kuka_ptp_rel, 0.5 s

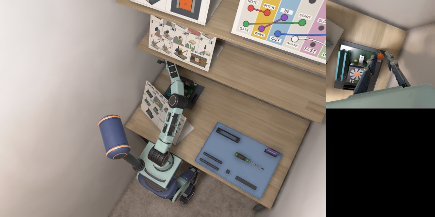R joints 2 60 61 57 -49 75 -77, 650 292 120, 12 14 -98, 84 52 18, 33. Torso joints 261. Base. Camera -139 -499 1800, 26 37 -89, 52 -83 -19

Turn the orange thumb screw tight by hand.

PTP_REL {A1 1.58, A2 1.94, A3 5.38, A4 0.69, A5 -4.95, A6 1.68, A7 -36.57}
GRIP(15.9)
SET_torso({t1 -0.8})
